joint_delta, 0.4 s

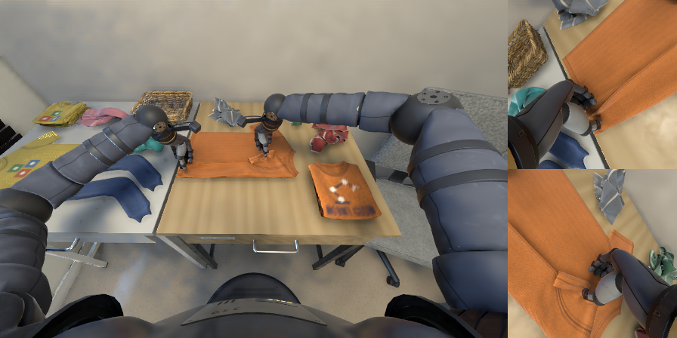R joints 93 17 -109 77 81 -57 45, 607 -34 827, -25 -10 -96, 91 32 -27, 37, tips 15 21 124, 21 73 126, 4 73 126, -12 73 121, -27 75 109. L joints 57 49 -58 101 58 -86 43, 538 246 830, -33 0 -94, -94 1 33, 30, tips 15 -24 124, 21 -69 125, 4 -69 125, -12 -69 122, -28 -71 109. Torso joints 622. Base. Head 0 52. Camera 126 0 1326, 61 0 -79, 0 -100 0

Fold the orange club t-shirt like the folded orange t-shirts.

R505558469634286583686499t500500500i500500500m500500500r500501500l500500500 L495514507532474519517491t500496500i500503499m500502500r500503500l500503501 T501 B500500500 E499500
